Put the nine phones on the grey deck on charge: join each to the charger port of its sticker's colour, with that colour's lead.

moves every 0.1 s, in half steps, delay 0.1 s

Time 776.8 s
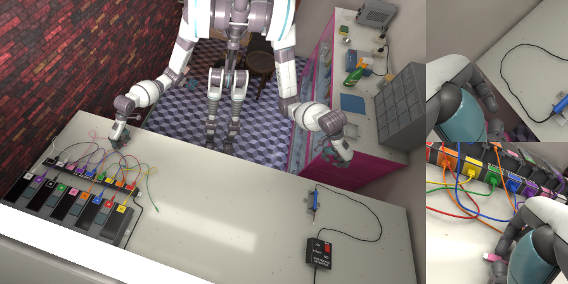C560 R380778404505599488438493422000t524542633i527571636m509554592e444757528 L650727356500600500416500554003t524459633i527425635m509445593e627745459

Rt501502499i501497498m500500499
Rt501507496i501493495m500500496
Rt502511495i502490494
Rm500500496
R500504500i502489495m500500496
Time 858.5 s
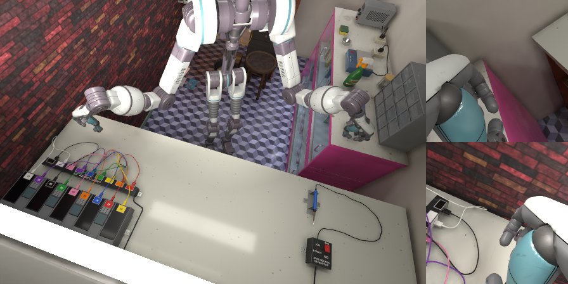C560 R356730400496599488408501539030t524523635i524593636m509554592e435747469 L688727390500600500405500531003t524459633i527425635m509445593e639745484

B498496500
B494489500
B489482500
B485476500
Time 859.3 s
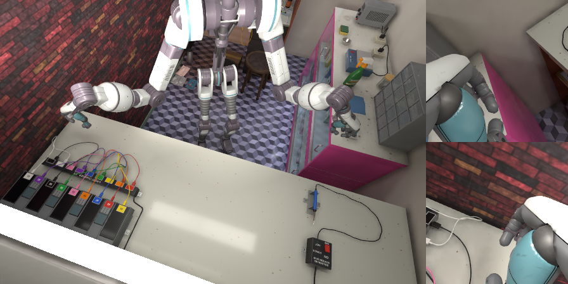C560 R338730406496599488408501539030t524523635i524593636m509554592e419747474 L671727396500600500405500531003t524459633i527425635m509445593e624745489

B482470501
B485475500
B488480500
B492487500
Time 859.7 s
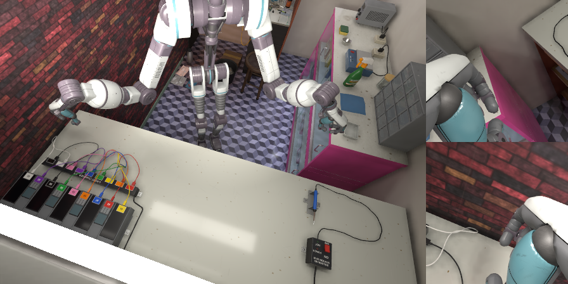C560 R325730410496599488408501539030t524523635i524593636m509554592e405747478 L657727401500600500405500530003t524459633i527425635m509445593e610745494

hold
hold
hold
hold
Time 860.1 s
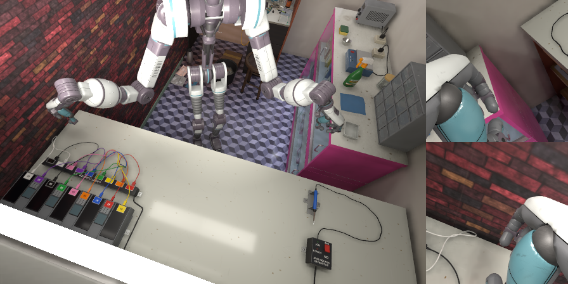C560 R323730411496599488408501539030t524523635i524593636m509554592e401747480 L655727402500600500405500530003t524459633i527425635m509445593e606745495

hold
hold
hold
hold
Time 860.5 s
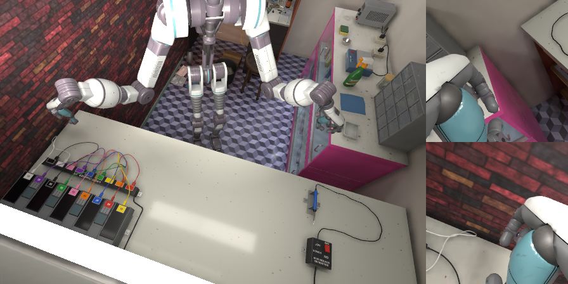C560 R323730411496599488408501539030t524523635i524593636m509554592e402747480 L655727402500600500405500530003t524459633i527425635m509445593e606745495

hold
R488504483t500503498i500497499e511496474
R472510463t500506498i501494499e522490443
R457516440t500509498i501491499e536480412
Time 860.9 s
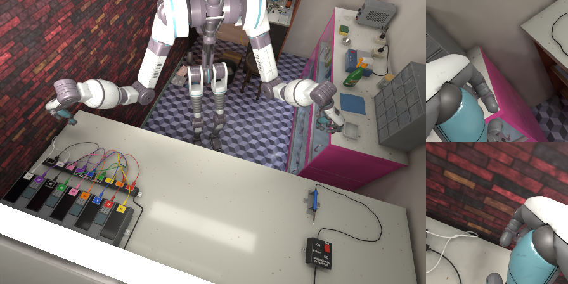C560 R321730408496599488408501539028t524525634i524592636m509554592e402747478 L655727402500600500405500530003t524459633i527425635m509445593e606745495

R449518428t500509500i501490500e540468398
R446518420501502502500t500510500i501489500e517460413
R446518420i500495500
R444520421501502502500t501505500i501495500
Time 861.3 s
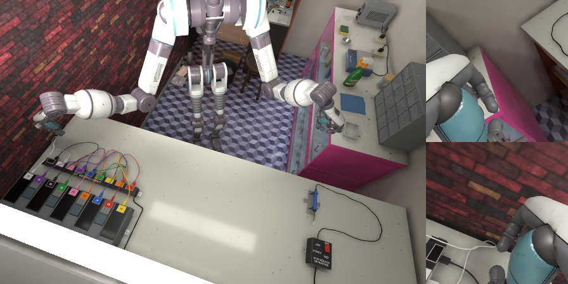C560 R311734392497599489408502539010t524536634i526579636m509554592e408740458 L655728401500600500405500530003t524459633i527425635m509445593e606745495

R442520421501502502500t500502500i500499500
R442520421t500496499i501495499m500500499
R445524423t500496500i500498500m500500501
R447536428499502502500t500501500
